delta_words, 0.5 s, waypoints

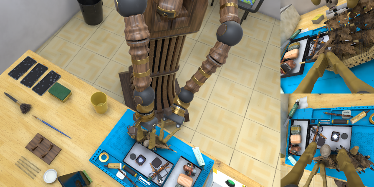R 36 890 291, 5 88 -46, -69 37 62, 47. L 114 976 325, -44 42 -79, -86 8 51, 0. Camera 1036, 1 87 49, 100 -2 0

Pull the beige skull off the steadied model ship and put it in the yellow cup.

R near 1 tipaway 0 close 42 L left 2 down 5 away 1 tipaway 1 cw 1
